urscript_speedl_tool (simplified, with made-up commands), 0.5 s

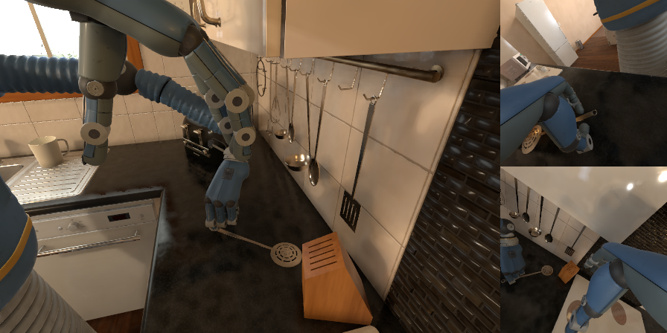R -115 131 311, 0 100 0, 98 0 22, 154, tips 26 -17 196, 37 167 199, 7 168 200, -22 168 194. L -110 587 668, -1 100 -1, 30 1 95, 15, tips 29 -46 176, 31 -104 178, 11 -70 120, -18 -65 107. Camera 611, -1 48 87, 100 2 0

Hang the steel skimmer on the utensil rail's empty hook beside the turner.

right: speedl(in_tool([0.001, -0.002, -0.001, 0.00, 0.00, 0.00]), a=5)
right: rq_move(0)
right: set_thumb([0.000, 0.000, 0.000])
right: set_index([0.000, 0.000, 0.000])
right: set_middle([0.000, 0.000, 0.000])
right: set_ring([0.000, 0.000, 0.000])
left: speedl(in_tool([-0.003, -0.006, 0.000, 0.00, 0.00, 0.01]), a=5)
left: rq_move(229)
left: set_thumb([0.000, 0.000, 0.000])
left: set_index([0.000, 0.000, 0.000])
left: set_middle([0.000, 0.000, 0.000])
left: set_ring([0.000, 0.000, 0.000])
